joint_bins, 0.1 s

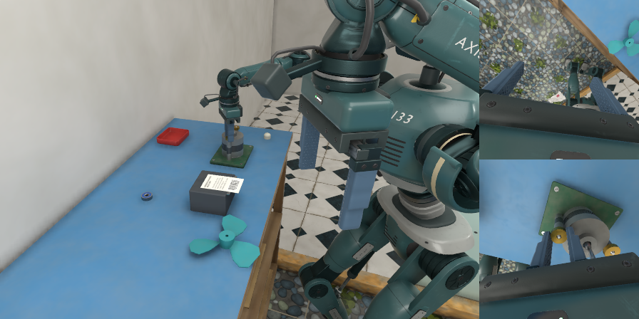R joints 106 75 -108 100 -86 87 -162, 428 -414 105, 0 0 -100, 12 -99 0, 25. L joints 146 47 -120 70 120 -115 20, 441 370 415, 1 0 -100, 0 -100 0, 110. Torso joints 371. Base. Camera 605 673 635, -17 -85 -49, -98 19 1

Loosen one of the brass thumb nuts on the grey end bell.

126 128 130 128 128 129 172 92 128 128 128 128 128 128 128 255 128 128 128 128
